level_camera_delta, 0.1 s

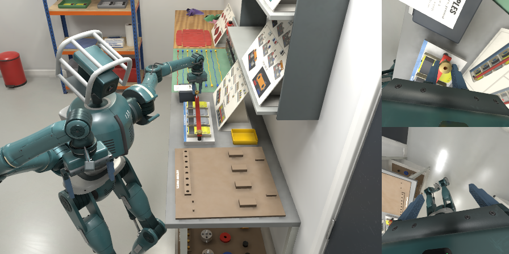R -276 692 724, 0 100 0, -80 0 -60, 110. L 45 987 1834, 0 100 -1, 96 0 28, 29. Base. Camera 1094, 1 56 83, 100 -1 0

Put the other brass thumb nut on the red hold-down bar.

R500500500 L501502499501500500472 B500500500
